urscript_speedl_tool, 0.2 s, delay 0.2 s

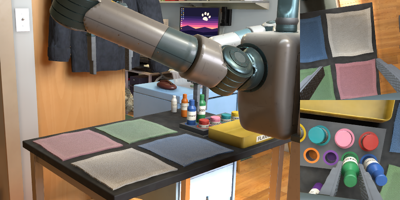R 221 427 1737, 0 100 0, -78 0 -62, 36. L -125 200 1345, 0 100 0, -77 0 -64, 128. Base. Camera 1274, 0 22 98, 100 -1 0

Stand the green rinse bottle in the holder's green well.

speedl(in_tool([0.002, 0.002, 0.020, 0.00, 0.00, 0.00]), a=5) # right
rq_move(191) # right
speedl(in_tool([0.000, 0.000, 0.000, 0.00, 0.00, 0.00]), a=5) # left
rq_move(0) # left
set_base([0.000, 0.000, 0.00])
